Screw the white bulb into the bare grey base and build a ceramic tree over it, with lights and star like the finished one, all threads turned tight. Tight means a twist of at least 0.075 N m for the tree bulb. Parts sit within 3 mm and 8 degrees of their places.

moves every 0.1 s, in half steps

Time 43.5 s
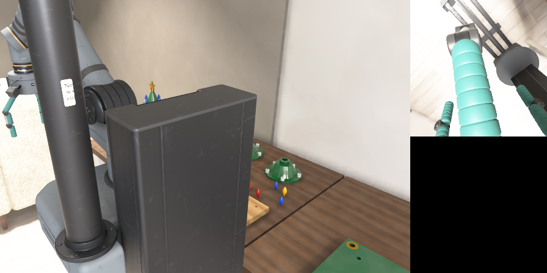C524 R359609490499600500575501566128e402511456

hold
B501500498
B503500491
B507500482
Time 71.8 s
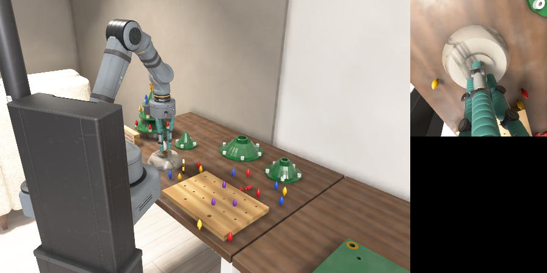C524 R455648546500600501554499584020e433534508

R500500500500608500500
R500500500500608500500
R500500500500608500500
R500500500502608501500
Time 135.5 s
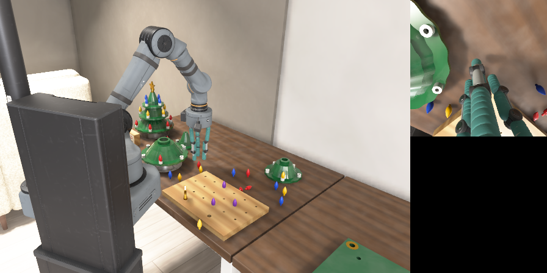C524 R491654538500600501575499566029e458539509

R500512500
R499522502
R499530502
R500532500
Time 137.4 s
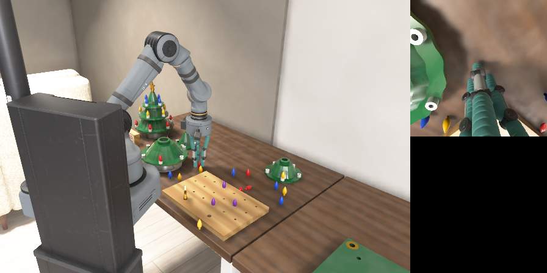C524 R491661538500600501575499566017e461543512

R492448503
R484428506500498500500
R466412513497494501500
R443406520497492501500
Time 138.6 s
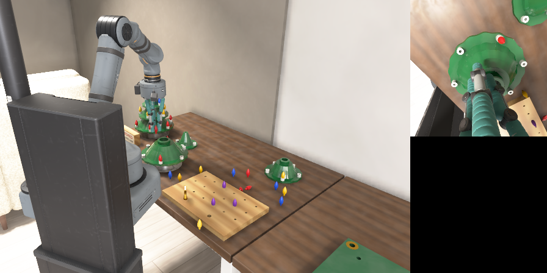C524 R443633557500600500558500581017e425532507

R449552521502494501500
R473552512502496501500
R489540506
R497524503
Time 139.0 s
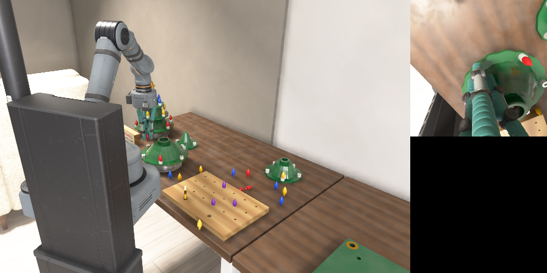C524 R435643560500600500555500583017e422536513

R500510500
hold
hold
hold
R500502500
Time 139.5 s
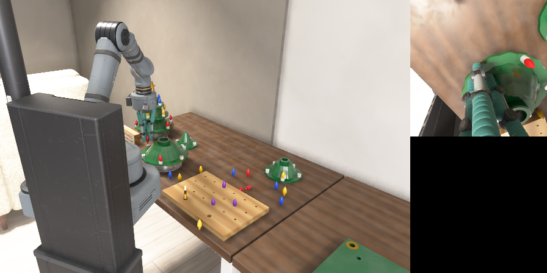C524 R435645560500600501556499583017e422536513

R502506501
R502508501
R500508500501500498500
R500508500
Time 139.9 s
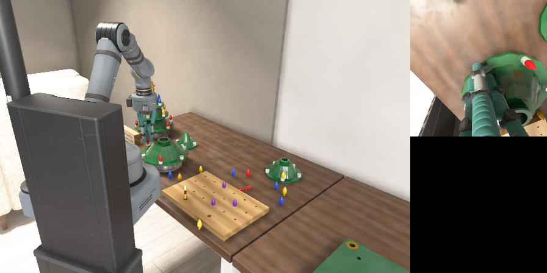C524 R435646560500600501556499583017e422536514

R500508500
R500510500
R500512500
R499512502
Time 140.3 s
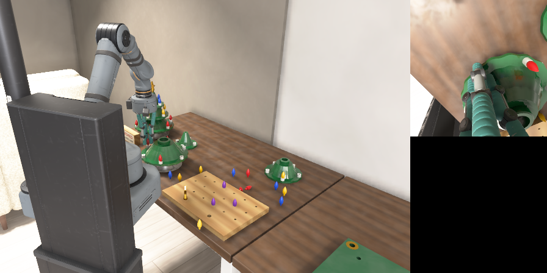C524 R435648560501600501556498583017e422537515

R499510502
R499508502
R500500500
hold
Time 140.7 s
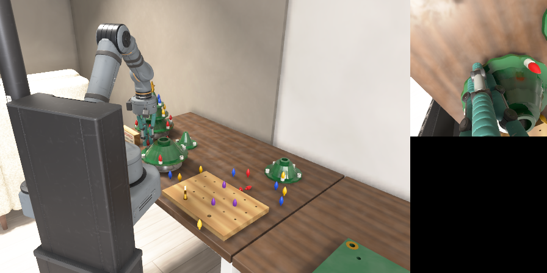C524 R435649560501600501556498583017e422538515

hold
hold
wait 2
R500500500500500500512
hold
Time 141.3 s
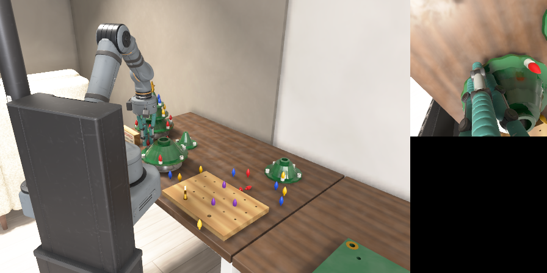C524 R435649560501600501556498583019e423538515

hold
hold
hold
hold
R499490502
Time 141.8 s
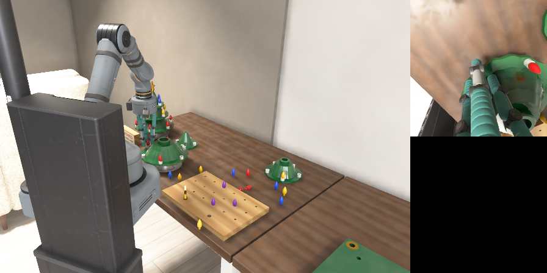C524 R435649560501600501556499583029e423538515

R500474500
R509452495
R521436492
R549434483499504502500
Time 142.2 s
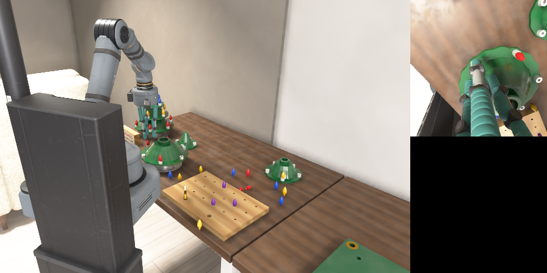C524 R438638559501600502556498583029e423534510

R578444473499506502500
R601462466497508501500
R612482460497508501500
R617498458498508499500
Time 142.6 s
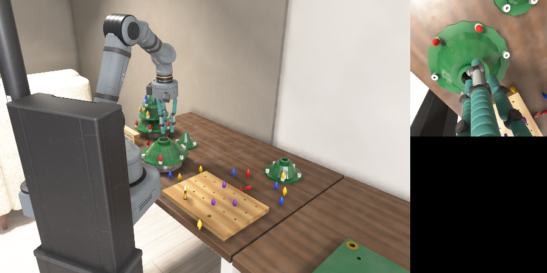C524 R461631551500600501560499580029e432530505

R618506457500510500500
R620514457500510500500
R619520459498508499500
R617524460498508499500e574520507
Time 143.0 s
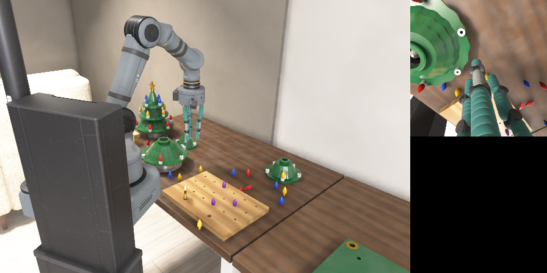C524 R487634542500600501565499576029e448531505

R615528459500508500500
R613530459501508498500
R614534461501508498500
R614538461501508498500
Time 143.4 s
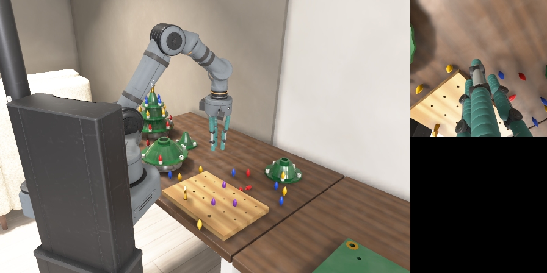C524 R512641533500600501570500571029e467536505

R609538461499508497500
R599538465499508497500
R586536470501508498500
R567532477
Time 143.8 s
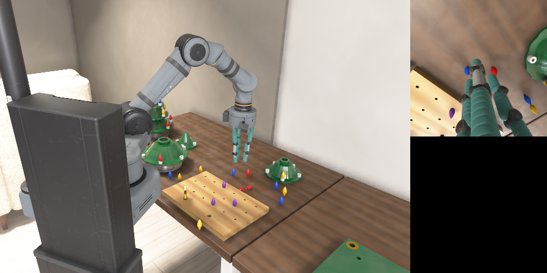C524 R533650525500600500574500567029e486544504

R551526484501504498500
R533520491
R518514495
R507506499
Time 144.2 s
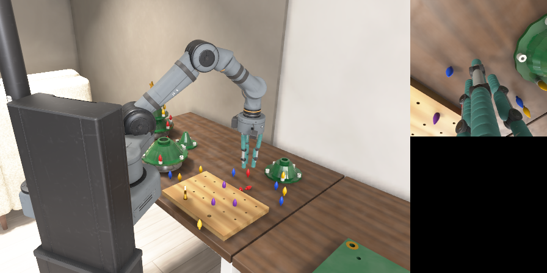C524 R539653523500600500575500566029e493548504

hold
hold
R500512500
R500524500
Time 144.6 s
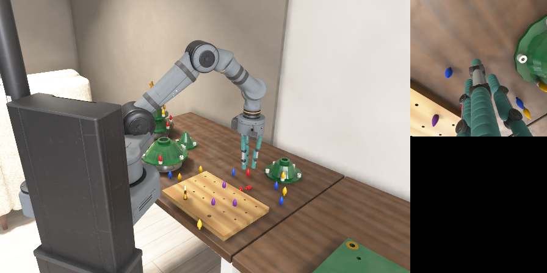C524 R539655523500600501575499566029e493549504

R500530500e502522505
R500530500e502524505
R497526501e505514504
R500518500
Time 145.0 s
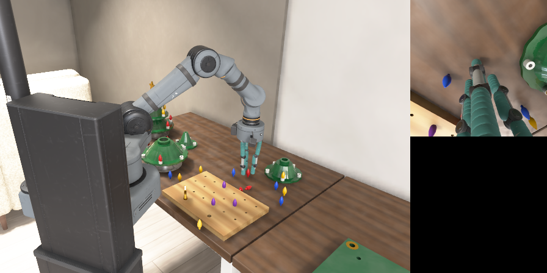C524 R539661524500600500575500566029e495553505

R501510498
R500502500
hold
R500500500500500500485
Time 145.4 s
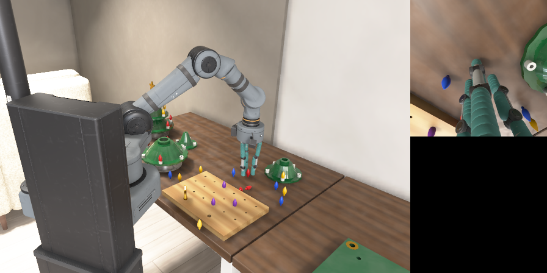C524 R539662523500600501575499566029e495553505

hold
R500500500
hold
hold
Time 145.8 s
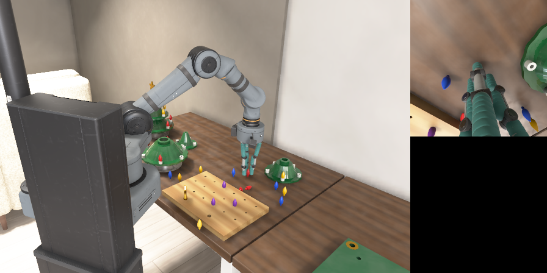C524 R539662523500600501575499566017e495553505

hold
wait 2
R500488500
R498474499
R490454502500498500500
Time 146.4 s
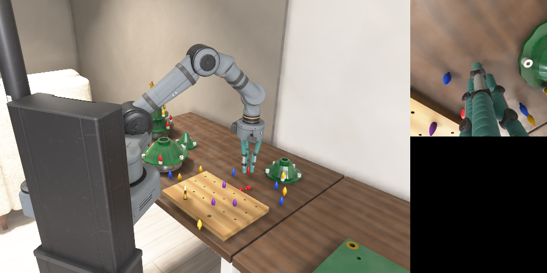C524 R539658523501600501575499566017e494552504

R476436505500492500500
R447428507499482502500
R417430509499474502500
R398440511497466501500
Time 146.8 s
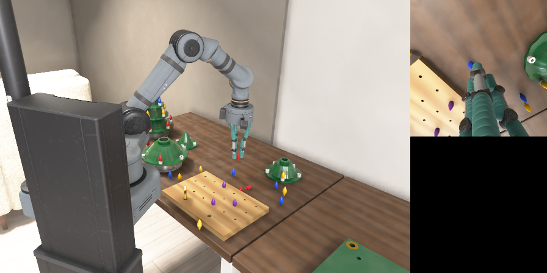C524 R525643525501600501564498577017e481541502

R387452513497462501500
R382462515497460501500
R377468515498460504500
R375474514498460504500
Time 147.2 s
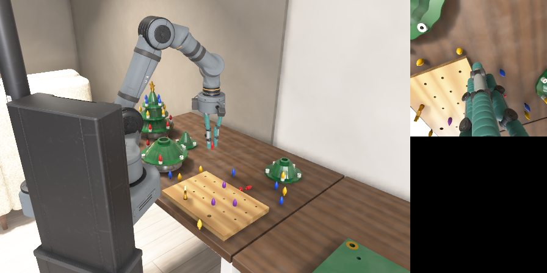C524 R499635528501600501538499592017e459531500

R375480514498460504500
R375486514497458501500
R374490516497458501500
R374494516499458502500
